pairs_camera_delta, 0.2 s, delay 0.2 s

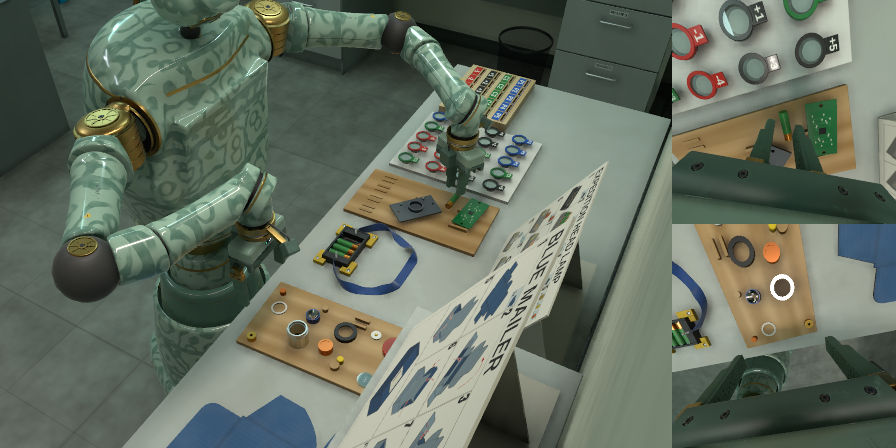R -137 99 1250, 1 73 68, -48 60 -64, 110. L 275 -87 1553, 2 74 68, 51 58 -64, 26. Base. Camera 1049, -2 -73 -68

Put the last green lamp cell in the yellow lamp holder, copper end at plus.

R: position x=+0 y=+0 z=+0 | L: position x=+3 y=+2 z=+5 rotation rx=+0.1 ry=-18.1 rz=-16.5 | base forward=+0 left=+0 turn_left=+0.0
